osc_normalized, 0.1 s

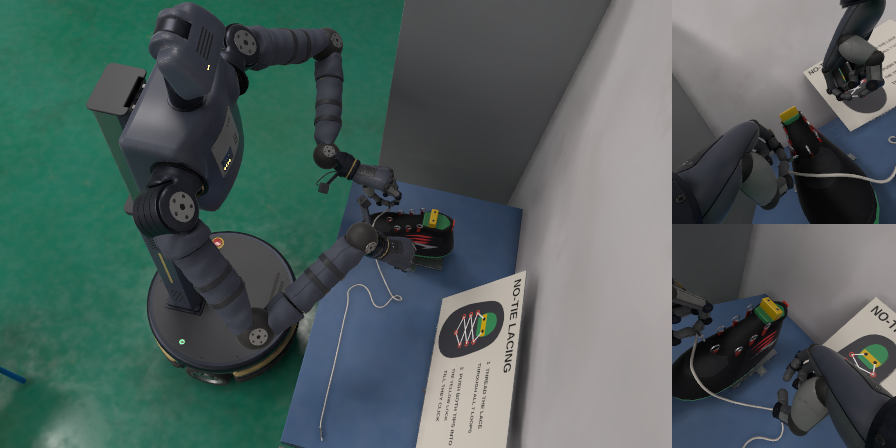R 547 -49 134, -6 11 -99, 95 32 -3, 4, tips 17 33 107, 18 61 108, 7 43 74, -10 40 66, -21 39 60. L 516 113 114, 60 -19 -78, -79 3 -61, 0, tips 17 -39 106, 19 -54 108, 7 -45 63, -10 -42 56, -22 -42 51. Base. Camera 519 -817 1637, -8 48 -87, 97 23 4

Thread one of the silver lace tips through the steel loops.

[0.008, 0.005, -0.003, -0.003, 0.033, 0.000, 0.92, 0.000, 0.000, 0.000, 0.000, 0.000, 0.000, 0.000, 0.000, 0.000, 0.000, 0.000, 0.000, 0.000, 0.000, 0.000, 0.007, -0.012, -0.005, 0.003, -0.008, 0.005, 1.00, 0.000, 0.000, 0.000, 0.000, 0.000, 0.000, 0.000, 0.000, 0.000, 0.000, 0.000, 0.000, 0.000, 0.000, 0.000, 0.000, 0.000, 0.000]
